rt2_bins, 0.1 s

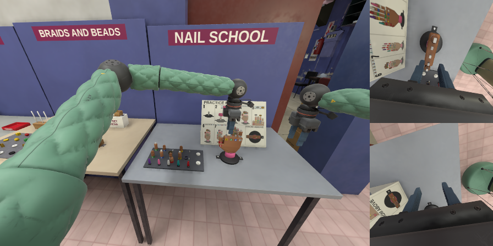R 810 -265 182, 0 0 -100, -97 -25 0, 53. L 787 25 191, 0 0 -100, -97 -26 0, 34. Camera 144 30 521, 84 32 -44, 35 -94 0

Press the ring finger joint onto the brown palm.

0 128 128 128 128 128 128 133 121 145 125 128 128 128 176
